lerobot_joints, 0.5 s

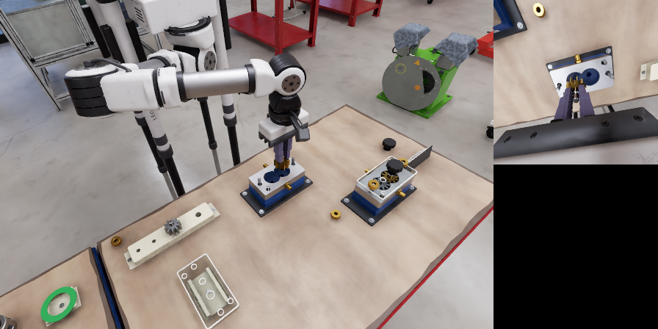R joints 61 105 -83 128 -73 86 68, 607 34 124, -1 0 -100, -2 -100 0, 13. Torso joints 634. Base. Camera 988 -297 615, -60 35 -72, 57 82 -7
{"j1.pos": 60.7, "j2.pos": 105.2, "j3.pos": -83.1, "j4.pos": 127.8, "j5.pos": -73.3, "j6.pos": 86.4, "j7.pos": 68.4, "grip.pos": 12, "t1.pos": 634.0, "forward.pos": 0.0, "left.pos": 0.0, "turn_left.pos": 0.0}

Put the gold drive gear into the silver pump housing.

{"j1.pos": 60.6, "j2.pos": 104.2, "j3.pos": -85.3, "j4.pos": 128.4, "j5.pos": -75.5, "j6.pos": 85.0, "j7.pos": 68.2, "grip.pos": 0, "t1.pos": 634.3, "forward.pos": 0.1, "left.pos": 0.0, "turn_left.pos": 0.0}
